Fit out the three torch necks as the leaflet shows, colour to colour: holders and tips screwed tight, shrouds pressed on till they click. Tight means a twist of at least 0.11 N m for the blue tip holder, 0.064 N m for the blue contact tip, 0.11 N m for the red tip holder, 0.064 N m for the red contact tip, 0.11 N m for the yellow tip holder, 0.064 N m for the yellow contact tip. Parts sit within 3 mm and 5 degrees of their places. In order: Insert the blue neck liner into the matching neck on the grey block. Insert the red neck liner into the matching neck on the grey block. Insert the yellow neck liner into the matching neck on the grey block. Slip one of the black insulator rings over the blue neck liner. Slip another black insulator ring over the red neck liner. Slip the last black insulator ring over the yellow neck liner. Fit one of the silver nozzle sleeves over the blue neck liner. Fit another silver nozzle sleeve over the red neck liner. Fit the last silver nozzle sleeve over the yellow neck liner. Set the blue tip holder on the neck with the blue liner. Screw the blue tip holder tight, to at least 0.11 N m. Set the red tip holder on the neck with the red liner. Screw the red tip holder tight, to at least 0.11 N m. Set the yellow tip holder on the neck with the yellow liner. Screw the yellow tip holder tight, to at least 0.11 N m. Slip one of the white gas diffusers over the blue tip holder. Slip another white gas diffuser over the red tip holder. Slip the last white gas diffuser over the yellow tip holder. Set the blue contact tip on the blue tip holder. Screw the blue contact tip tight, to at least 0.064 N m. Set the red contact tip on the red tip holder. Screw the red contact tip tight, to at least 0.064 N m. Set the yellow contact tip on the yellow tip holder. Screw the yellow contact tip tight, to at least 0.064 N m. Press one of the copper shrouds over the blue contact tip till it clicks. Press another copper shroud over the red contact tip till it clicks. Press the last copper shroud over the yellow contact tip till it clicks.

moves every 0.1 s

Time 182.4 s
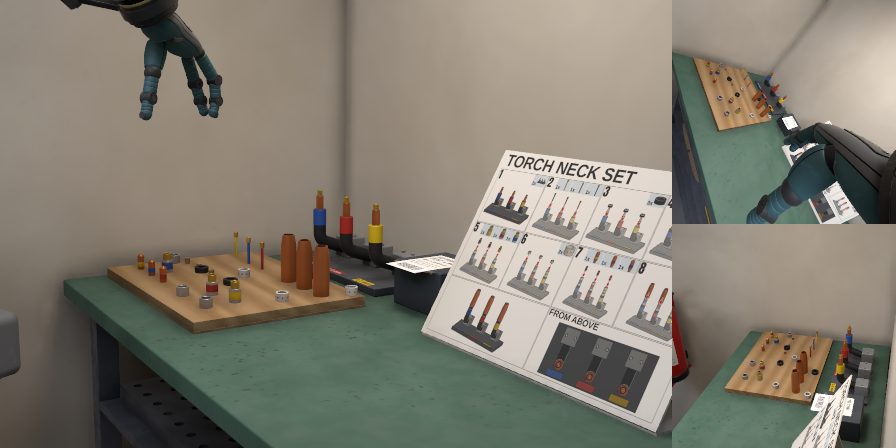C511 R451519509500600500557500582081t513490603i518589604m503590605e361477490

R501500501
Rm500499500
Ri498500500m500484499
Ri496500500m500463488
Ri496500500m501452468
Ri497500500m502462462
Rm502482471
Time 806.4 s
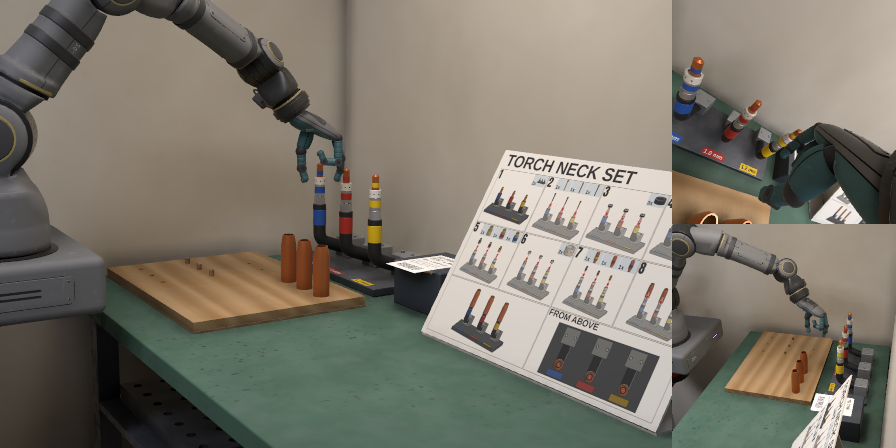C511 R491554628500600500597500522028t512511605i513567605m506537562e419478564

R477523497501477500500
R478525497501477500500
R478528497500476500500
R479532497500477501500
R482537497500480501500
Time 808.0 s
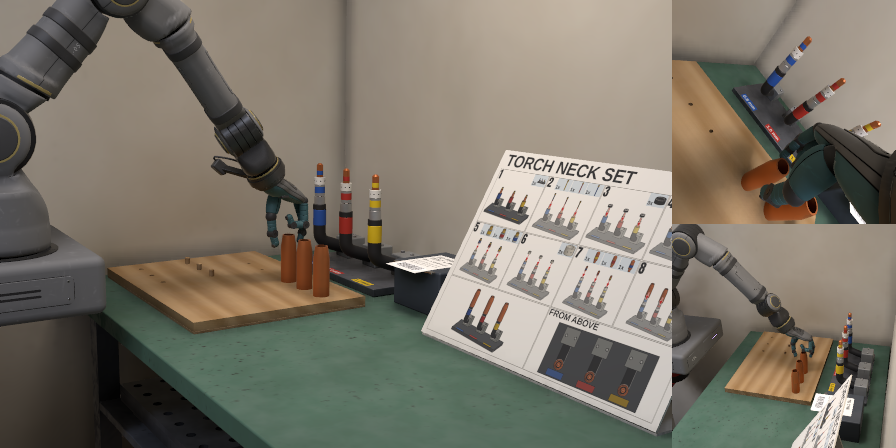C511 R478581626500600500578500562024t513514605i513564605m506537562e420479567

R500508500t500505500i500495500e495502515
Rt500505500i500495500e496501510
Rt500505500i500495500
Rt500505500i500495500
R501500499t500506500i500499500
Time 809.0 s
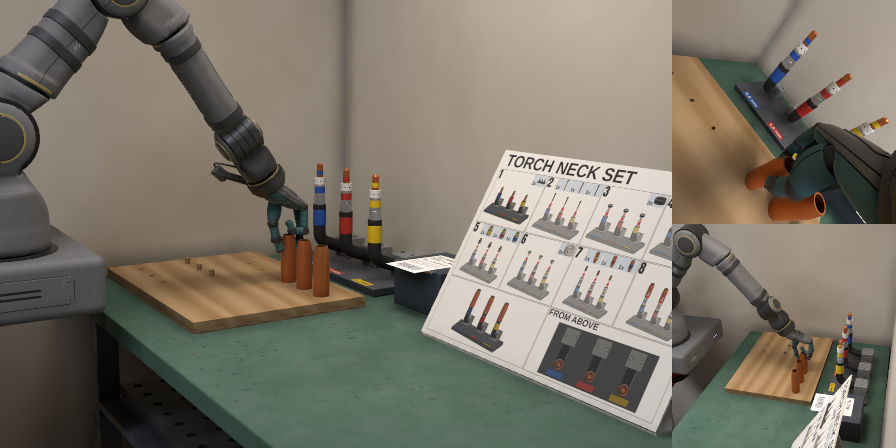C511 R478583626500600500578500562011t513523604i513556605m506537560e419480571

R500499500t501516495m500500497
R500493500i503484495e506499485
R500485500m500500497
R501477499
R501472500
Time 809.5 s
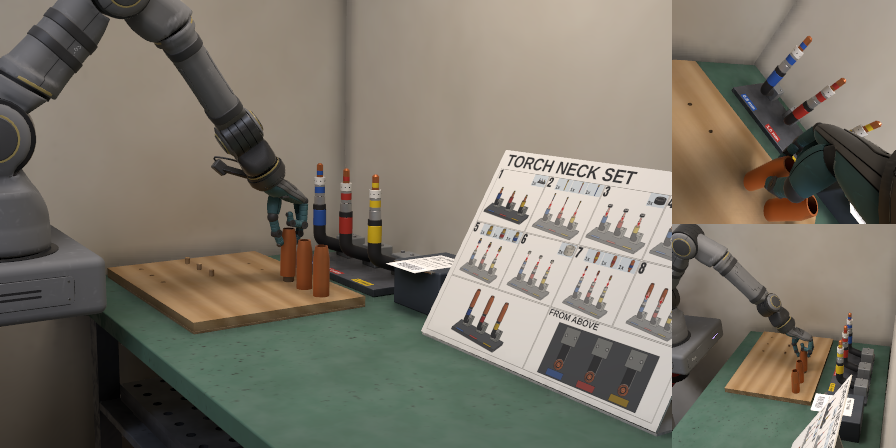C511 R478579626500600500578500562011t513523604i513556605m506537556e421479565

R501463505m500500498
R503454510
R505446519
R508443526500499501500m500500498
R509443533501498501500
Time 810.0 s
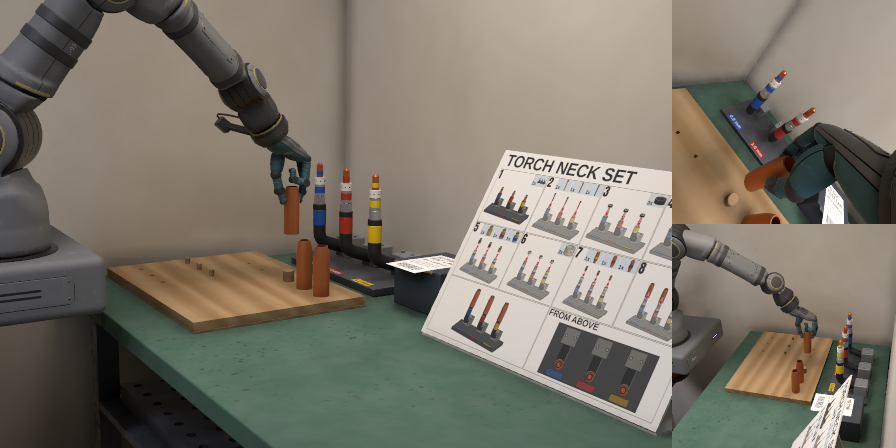C511 R479560632500600499578500562011t512523604i513556605m506537554e420477557

R511444537
R512446540501498500500
R512448542
R513451545
R513454547500499499500
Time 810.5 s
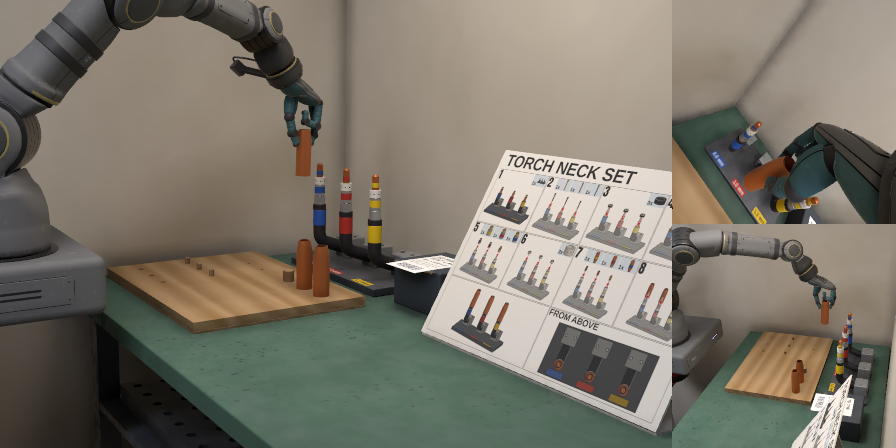C511 R484539647499600500577500564011t512523604i513556605m506537553e426483563

R514461547
R514469547
R512485542
R511501535
R508516524
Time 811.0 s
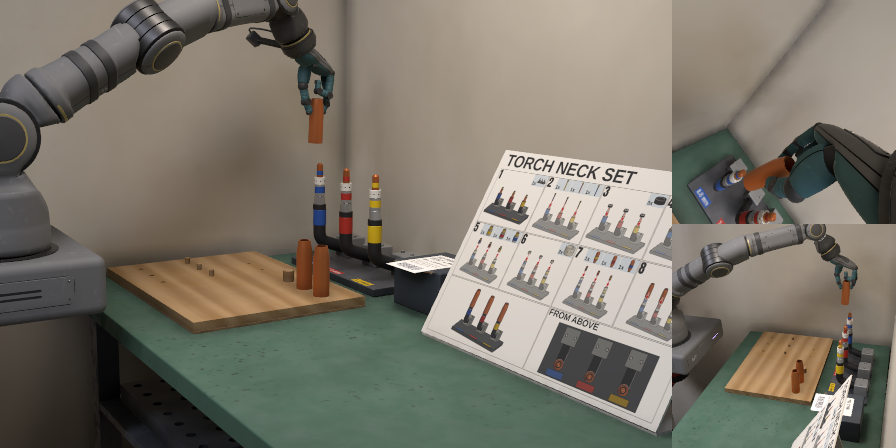C511 R489527667499600500576501565011t512523604i513556605m506537553e428499586

R505523513
R503521504
R502514500
R501507499t503516496m500501500
hold
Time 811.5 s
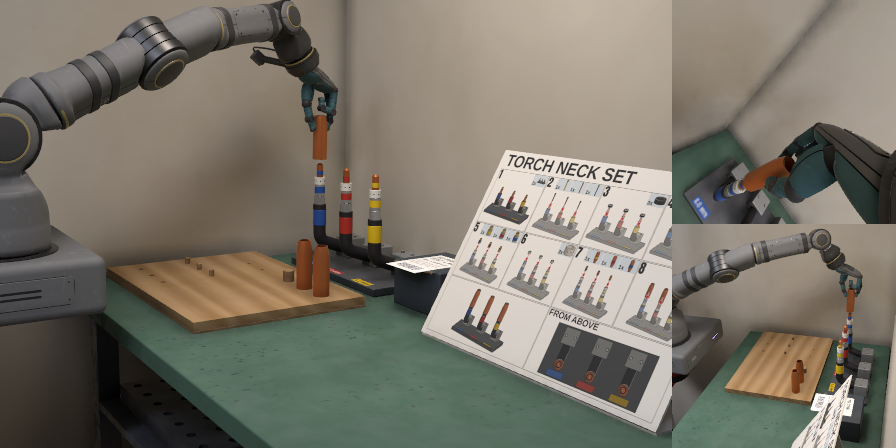C511 R490535671500600500576500565011t513523604i513556605m506537553e428503589

hold
hold
hold
hold
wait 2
R501498498t500516495
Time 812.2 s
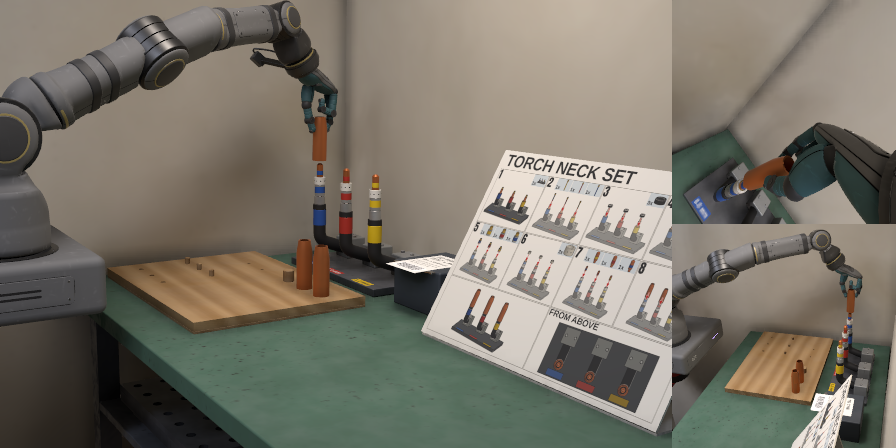C511 R490535672500600500576500565012t514523604i513556605m506538553e429503588

hold
hold
R500499499
hold
hold
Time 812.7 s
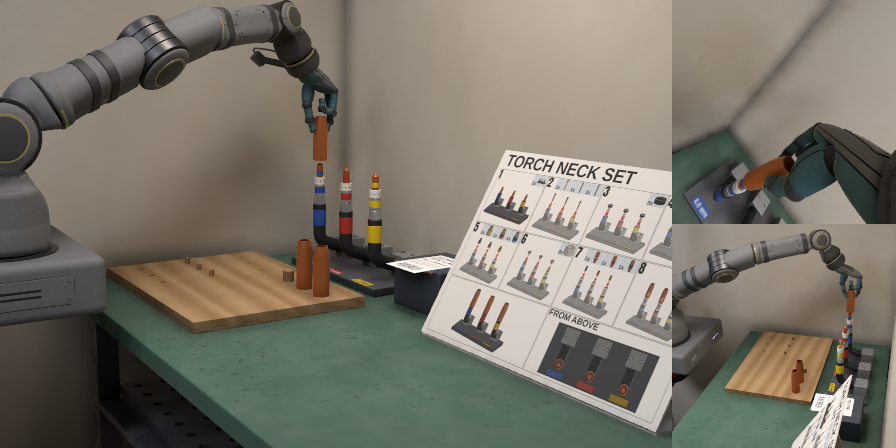C511 R491535671500600500576500565012t513523604i513556605m506538553e429503588

R500499498499499499500
R500499498499499498500
R499500497
R499502497500500498500
R498504497501500498500
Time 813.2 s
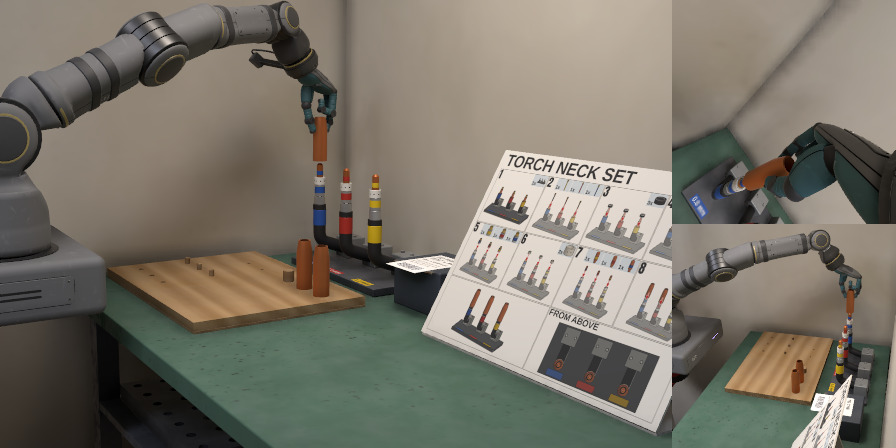C511 R490535671502600499576499566012t513523604i513556605m506538553e429501587

R498505498502500498500
R498505497503500498500
R498506497503500498500
R498506497502500497500
R498506497502500497500
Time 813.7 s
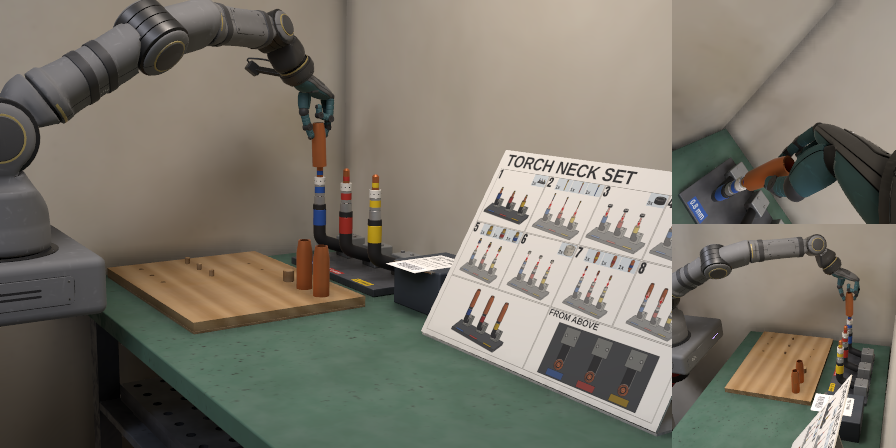C511 R490538670506600502575494565012t513523604i513556605m506538553e430497582

R498506497502500497500
R498506497503500498500
R498506497503500498500
R498506498502500498500
R499506497501500498500
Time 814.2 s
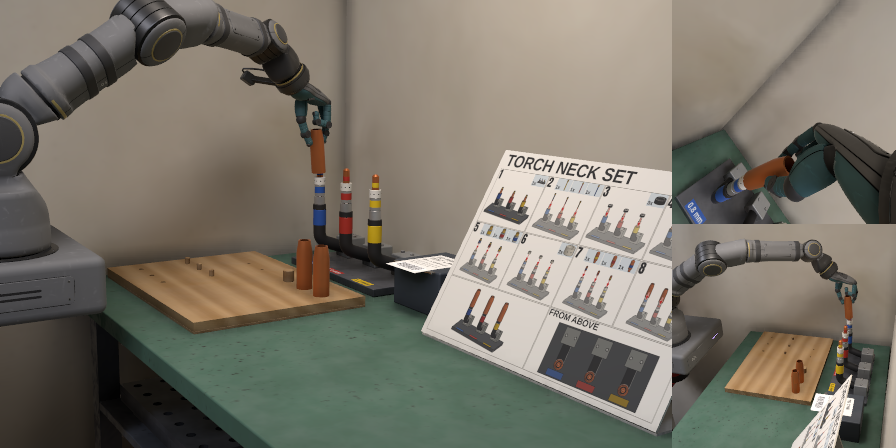C511 R489541669510599506575489565012t513523604i513556605m506538553e429494578

R499504498501500499500
R500502499
R500501500
R501501500
R501501500
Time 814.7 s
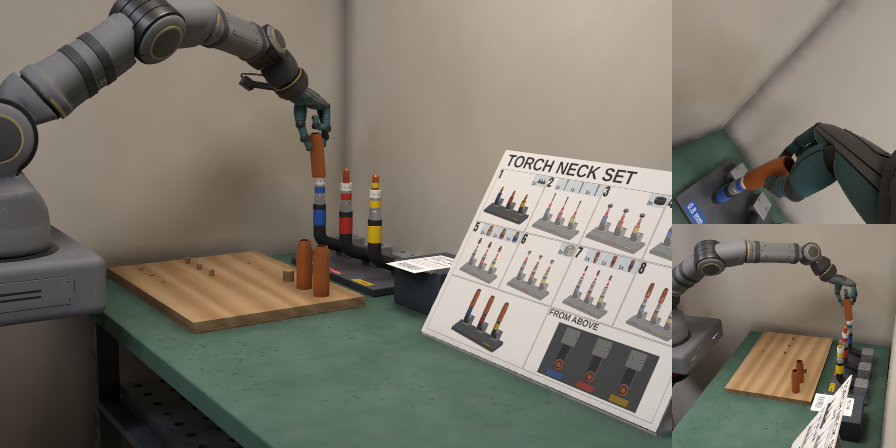C511 R489543669511599507575488565012t513523604i513556605m506538553e429493578

R502500500
R502500501
R502500501
hold
R502501500499500501500
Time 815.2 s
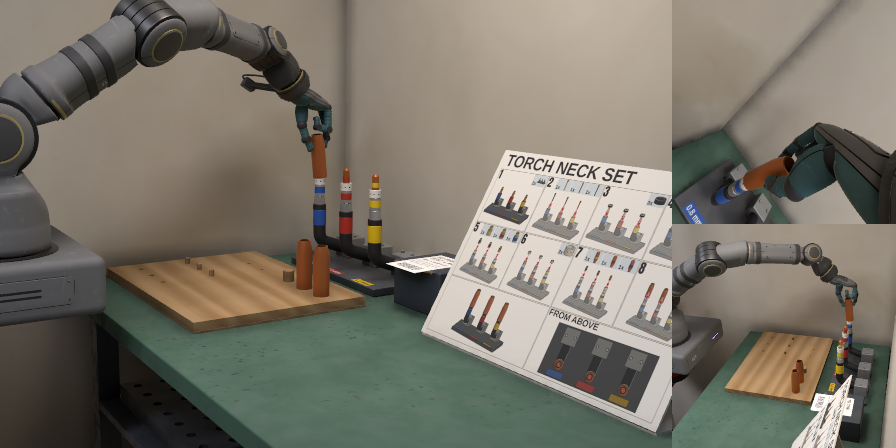C511 R489543670511599506575488565012t513523604i513556605m506538553e430494578

R502502500497500503500
R503503501496500504500
R503503502496500505500
R502504502496500505500
R502504501496500504500
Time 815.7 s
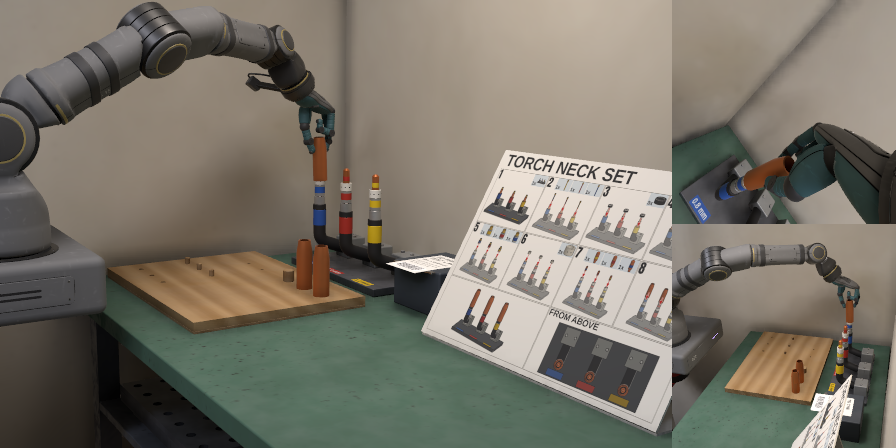C511 R490545670505600501576495565012t513523604i513556605m506538553e431499582

R502505501497500503500
R502506501498500502500
R501505500
R500504500
R500503499
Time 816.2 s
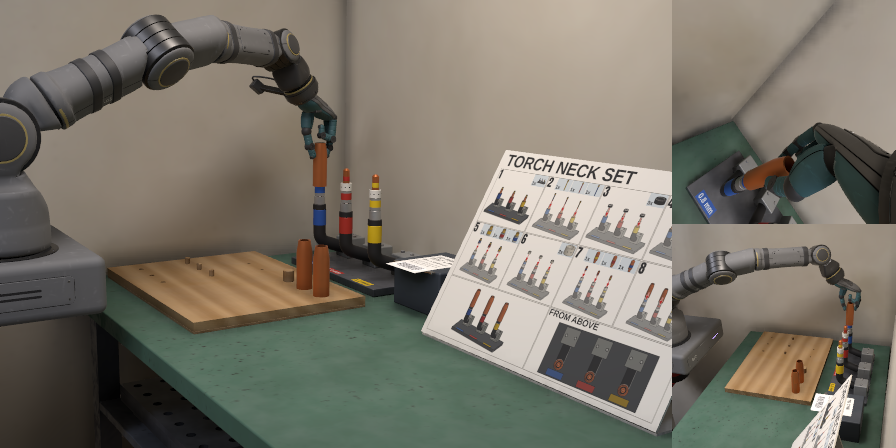C511 R490548671502600498575500566012t513523604i513556605m506538553e431502585

R500504499
R500506499
R500506499
R500507499
R500506499
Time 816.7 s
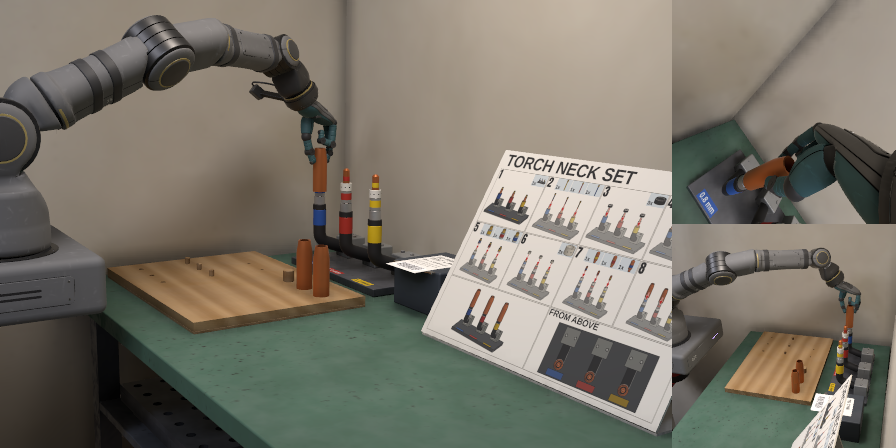C511 R490550671502600498576499566012t513523604i513556605m506538553e432503585

R500506499
R500504499
R500503499
R501502499
R501502499
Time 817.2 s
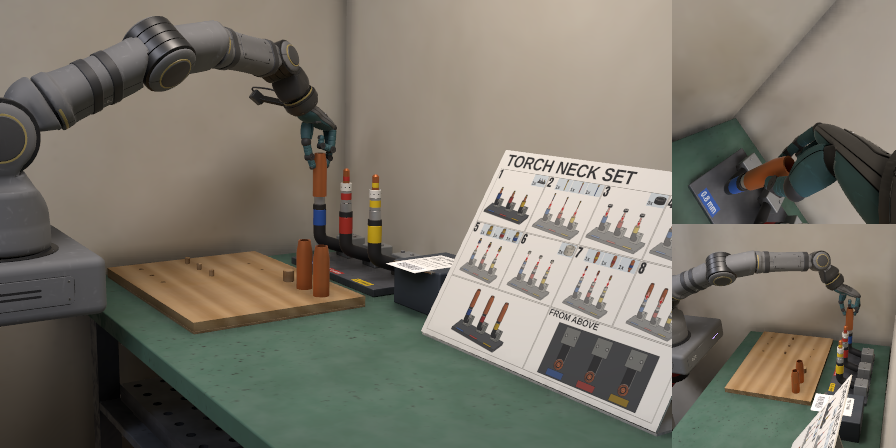C511 R490552671502600498576499566012t513523604i513556605m506538553e432503584

R501503499
R500505500
R500507500
R501499500
hold
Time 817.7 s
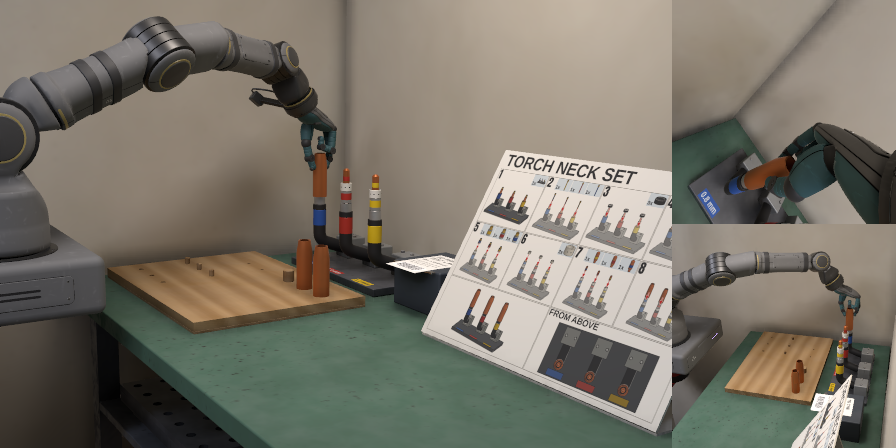C511 R490553671502600499576499565012t513523604i513556605m506538553e432503584

hold
R500500499
hold
hold
hold
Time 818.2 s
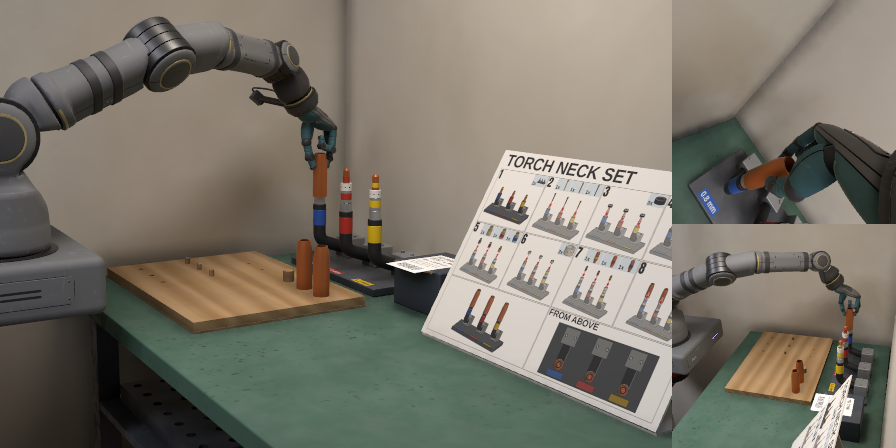C511 R491552671502600498576499566012t513523604i513556605m506538553e432503584

R500498500
R500497500
hold
R501498500
R501499500
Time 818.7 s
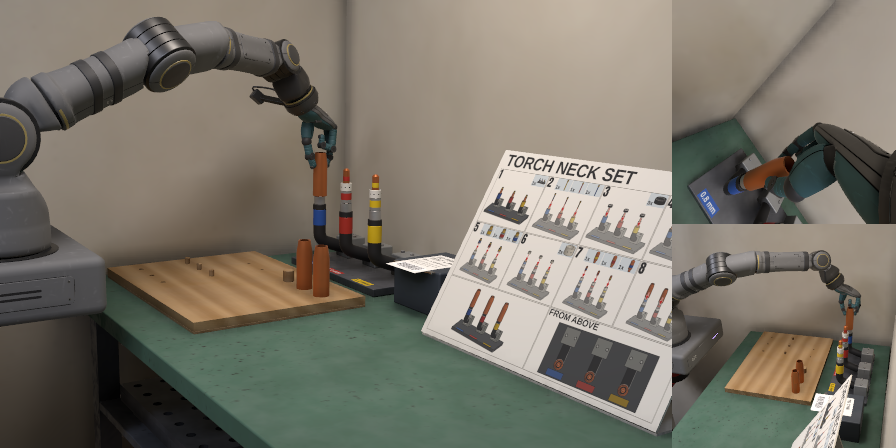C511 R491552671502600498576500565012t513523604i513556605m506538553e432503585

R500500500
R500501500
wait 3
R500501499
R500502499
hold
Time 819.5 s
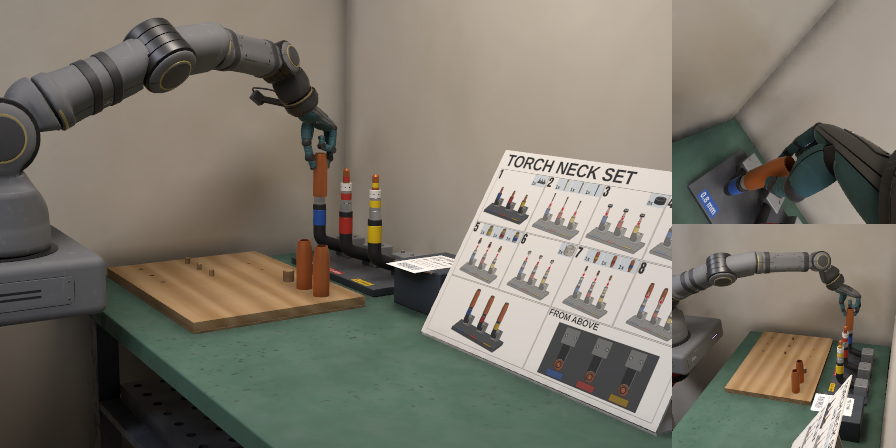C511 R491553671502600499576499566012t513523604i513556605m506538553e432504585

R500504499
R500505499
R500505499
R501505499
R501506499
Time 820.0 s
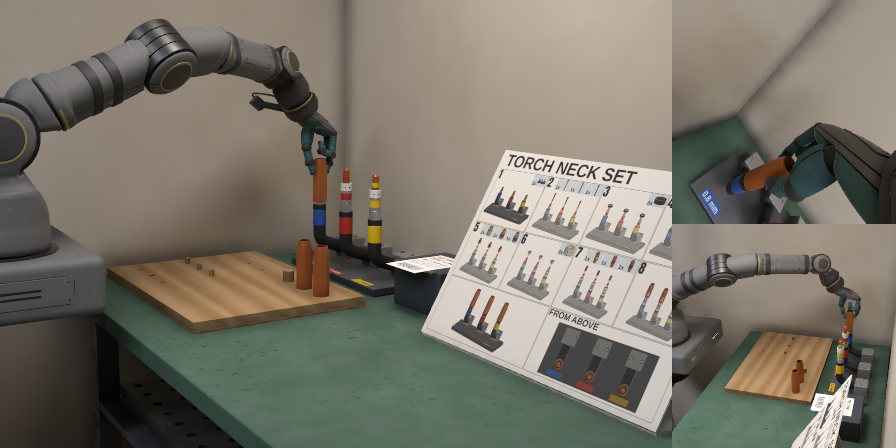C511 R491555671502600498576500566012t513523604i513556605m506538553e432504585

hold
hold
hold
R500504499
R500507499
R500510499
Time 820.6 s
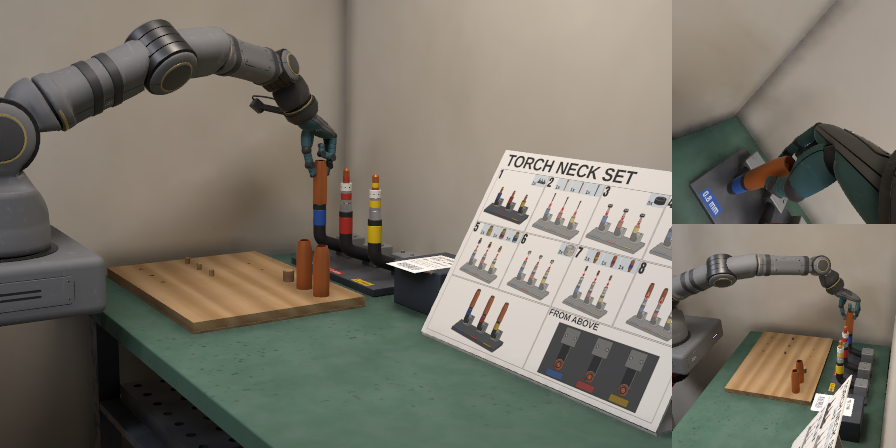C511 R491556671502600499576499566012t513523604i513556605m506538553e432504584

R500512499
R501513499
R501513499
hold
R501512499
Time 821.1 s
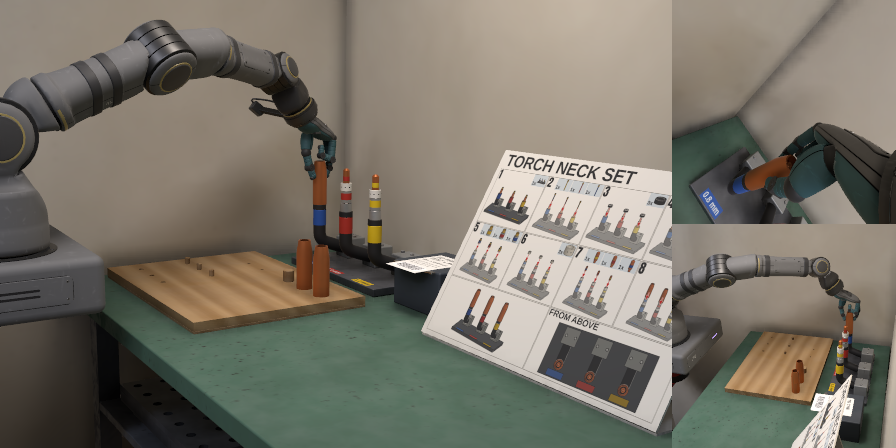C511 R490557671503600499575498566012t513522604i513555605m506539552e433505584

R501508499
R501504499
R501500499
R501498499
R501497499
R500496499500501501500
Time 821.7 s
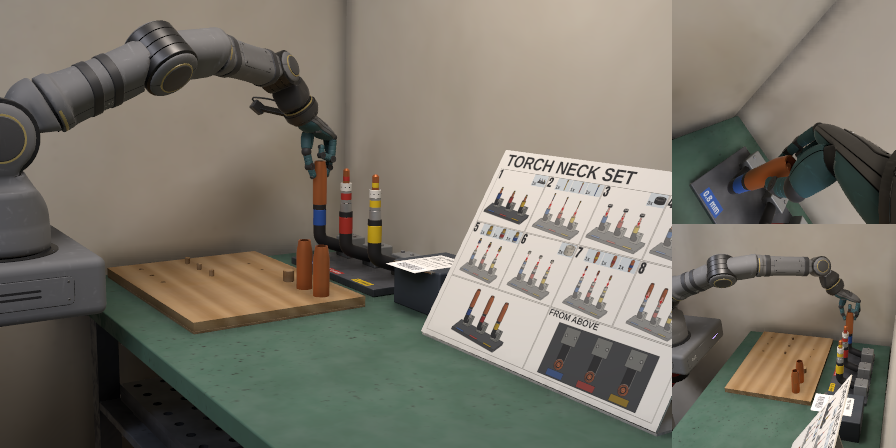C511 R491557671502600499575499566012t513522604i513556605m506538553e433505585

hold
hold
R500497499500500500500
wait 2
Rt501512497i501488497
R500495499t500504499i500496499
R500487499t500499500i500501500
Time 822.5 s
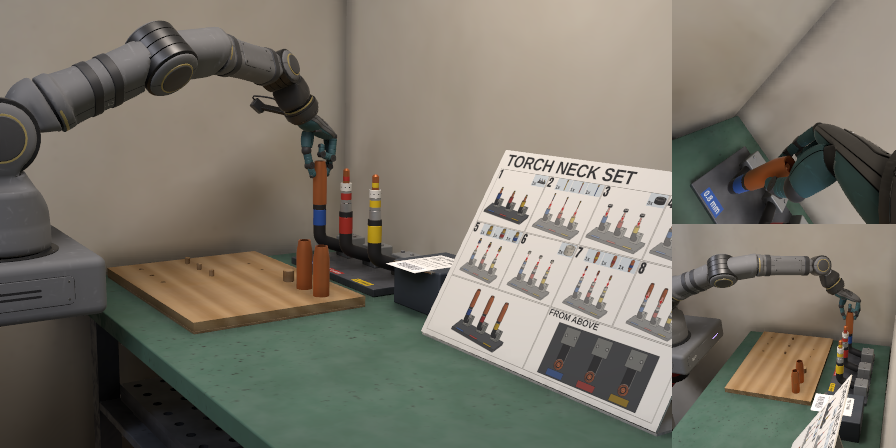C511 R491556671502600498576500565013t512522604i513556605m506538553e432505585

R500477498t500499500i500501500
R500466494t500499500i500502500
R499462489500501500500t500497500i500503500
R498467472500502500500t500493500i500507500m500499503
R496478455500503501500t500491500i500508500m500498506
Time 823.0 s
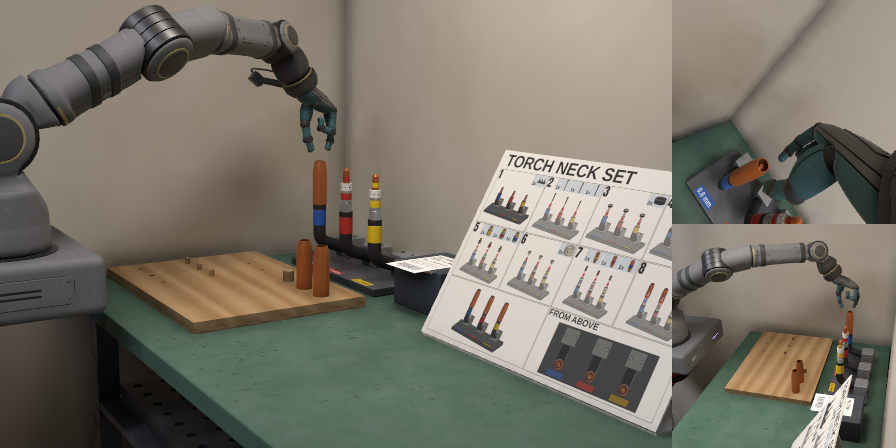C511 R490544668502600499576499564018t512519604i513560605m506538553e431499582

R495494440501504501500m500498506
R494507433501505501500i499504500m500499506
R493519432500505501500e482463450
R493526433500505502500i500501500m500501503
R494533436500505502500i500501500
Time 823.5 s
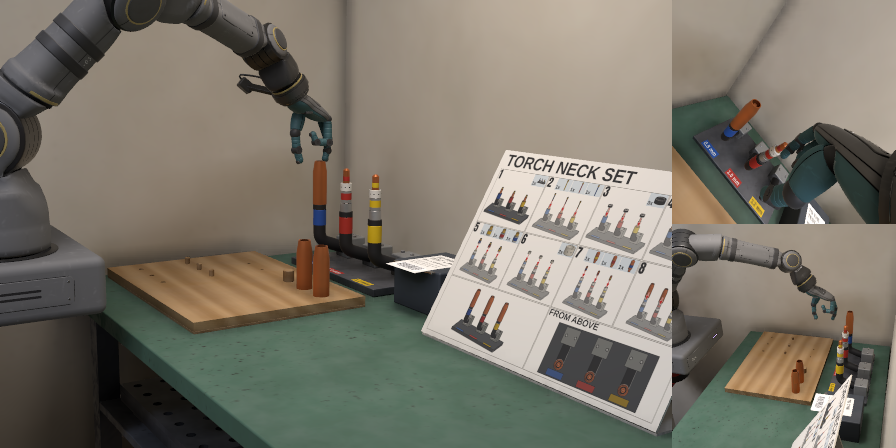C511 R487548639501600500581499559027t512512604i513566605m506536562e426482560

R495538439500505502500
R495544445500505501500
R495549451500504501500
R496554461500503501500
R497556470500502501500
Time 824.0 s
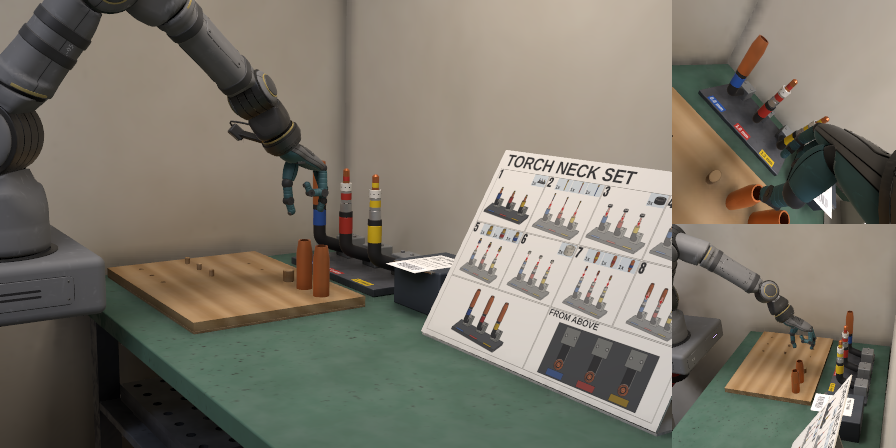C511 R485565619500600500584499554028t512511604i513567605m506537562e421477552

R498549482
R498537491e504505523
R499521497
hold
hold
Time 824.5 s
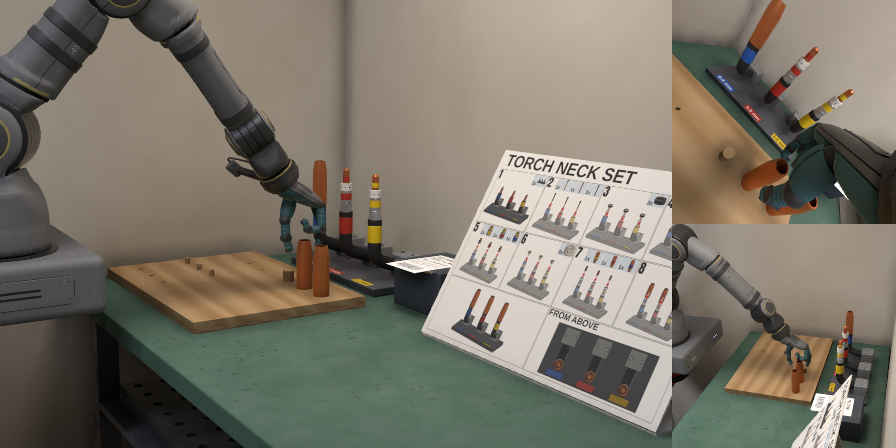C511 R485580615500600500585500553028t512511604i513567605m506537562e423479559

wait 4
R501500500
R501501501
hold
R501500500
hold
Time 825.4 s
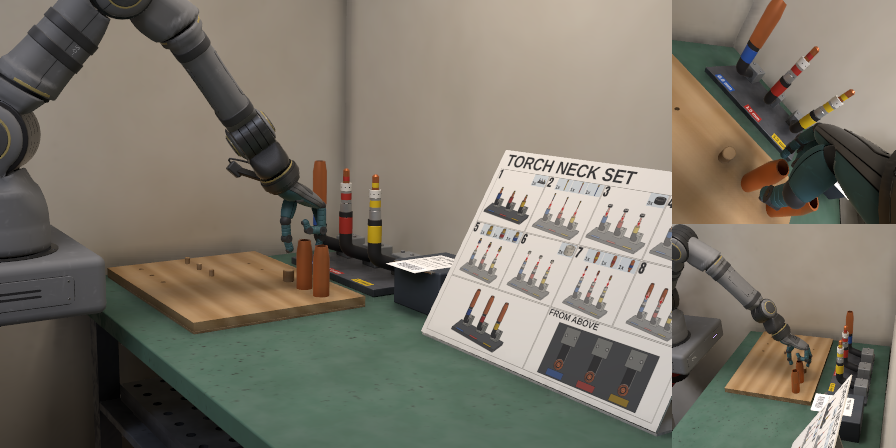C511 R485580615500600500585500553028t512511604i513567605m506537562e423479559

hold
R500504500t500503500i500497500
R500508500t500505500i500495500
R500510501t500505500
R501507500t500505500i500495500
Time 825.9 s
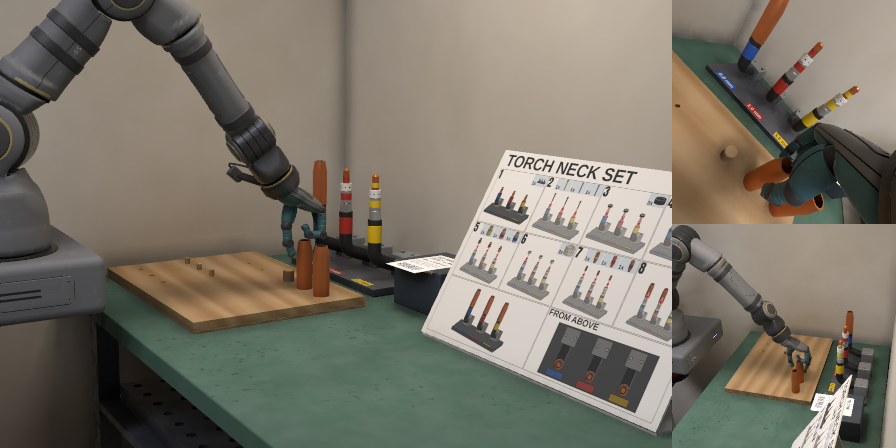C511 R485582615500600500585500553022t512515604i513563605m506537562e424480560

R501504500t500504500i500495500
Rt500504500i500495500
Rt500504500i500495500
Rt500504500i500495500
Rt500504500i500495500
Rt500503499i500497499
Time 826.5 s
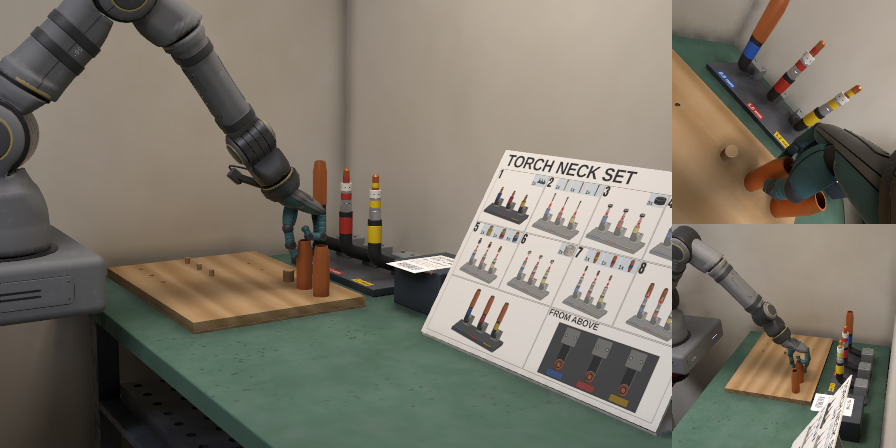C511 R485583615500600500585500553015t513520605i513557606m506537562e424480561

Rt501509498i502491498m500500499
Rt501515496i502486495m500500497
Rt501516496i502484495
R500499500t501515496i502486496m500500497
R500493500t501509498i502492498m500500497
R500485500t500508499i501494499
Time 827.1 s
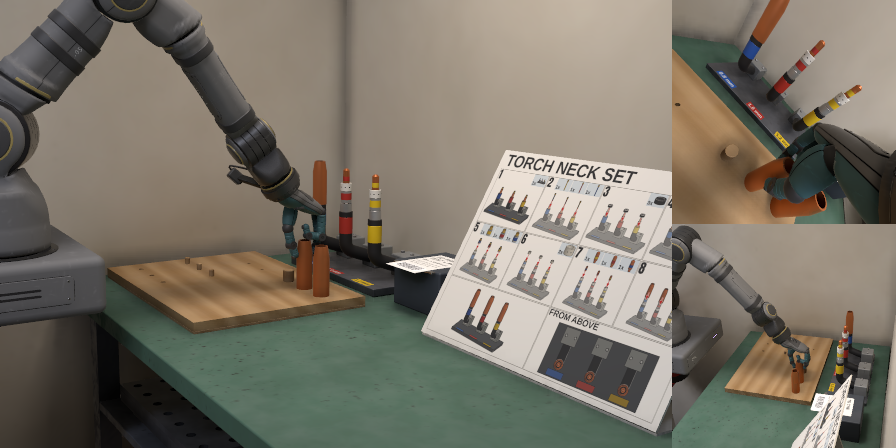C511 R485583615500600500585500553012t513521604i513555605m506537558e424480561

R500478499i501493498m500500497
R500473500
R502465503500500500500t501509498i501491498m500500498
R504457508t501510497i501490497m500500498
R508449515t502512497i501489497
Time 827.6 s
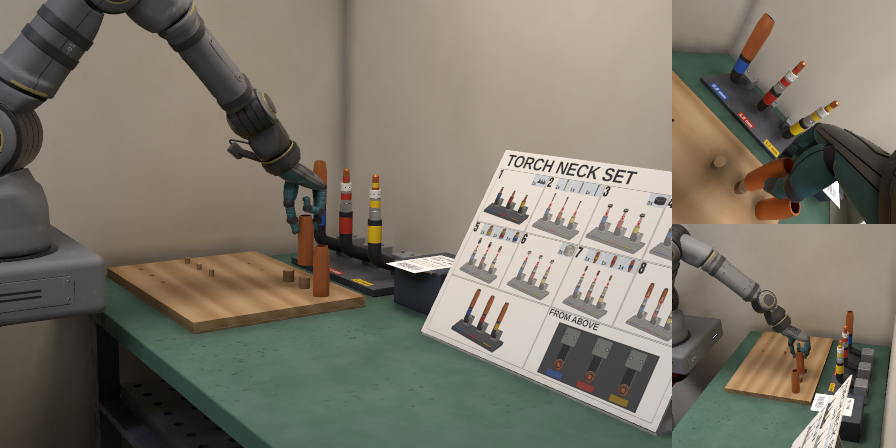C511 R486570616500600500585500553013t512521605i513556605m506537554e421477554

R511445522t502513496i502487496m500501498
R514444527t502515496i502485496e502502499
R515444530t501516495i502484495
R516445533
R517447535
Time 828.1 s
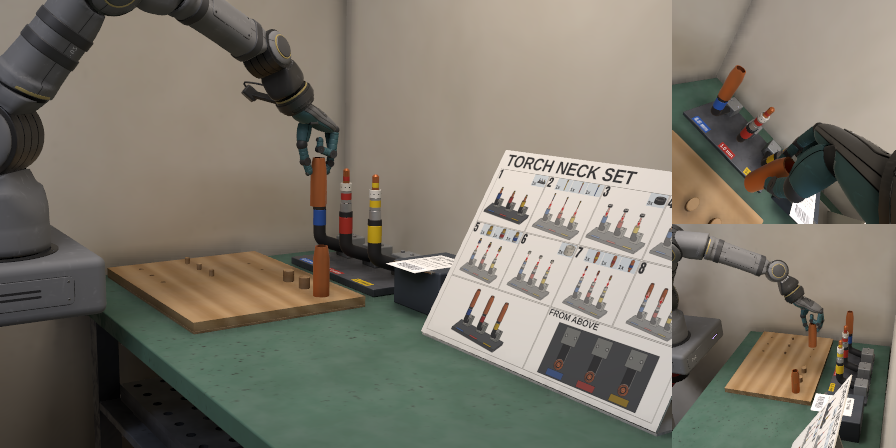C511 R491547627500600500585500553012t513522604i512555605m506538553e422478553

R519449538
R519452540
R520459541
R520468540
R518488534
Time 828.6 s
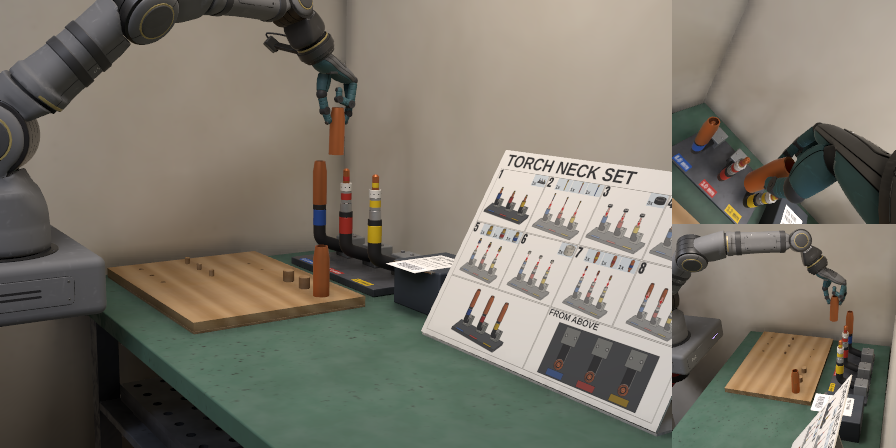C511 R499528644499600500585501553012t513522604i512555605m506538553e430488566

R514505527500500499500
R509518516
R505521508
R502517501
R501512499
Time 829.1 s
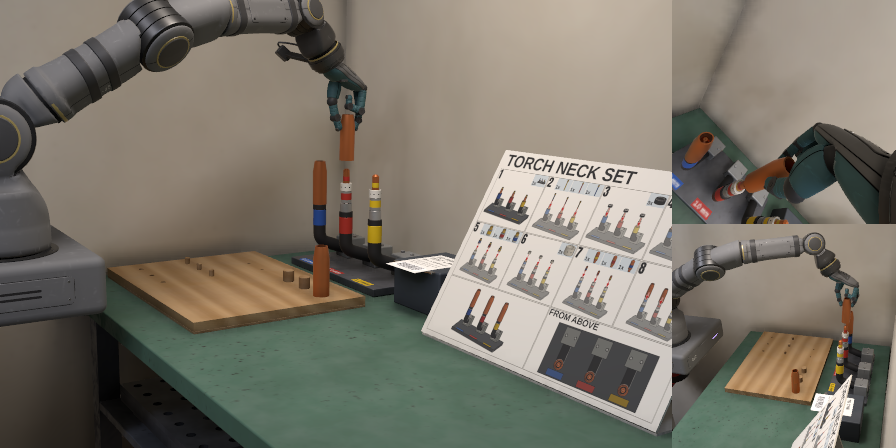C511 R503533651500600499585501553012t513522604i512555605m506538553e433496575

hold
hold
hold
hold
hold
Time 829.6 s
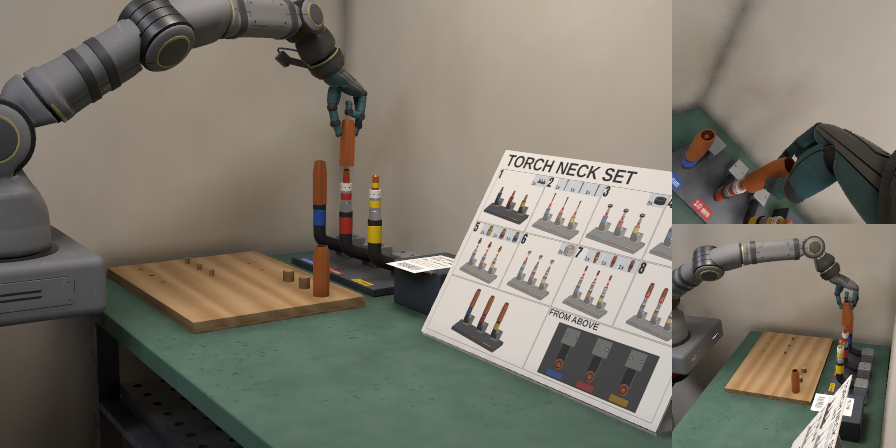C511 R503535651500600500585500553012t513522604i512555605m506538553e433496574

hold
R499499499
hold
hold
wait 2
R500500500501500499500
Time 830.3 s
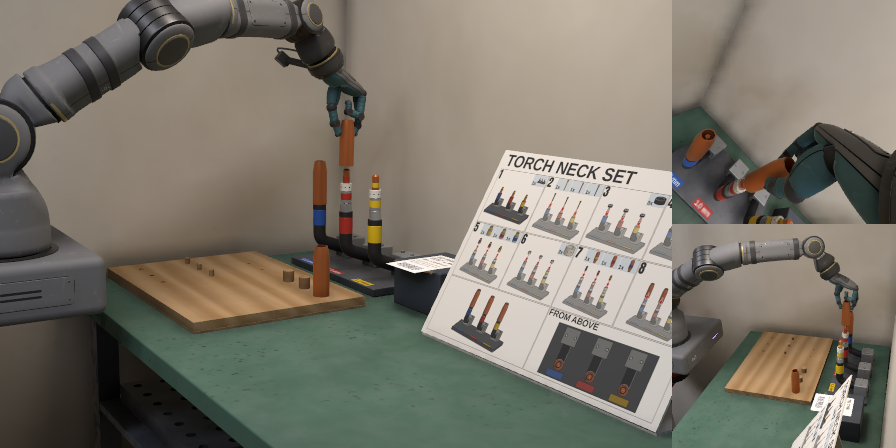C511 R503535651500600500585500553012t513522604i512555605m506538553e433495574

R499501500
R500502500500500499500
R501502500499500500500
R502504500498500501500
R502505501499500502500
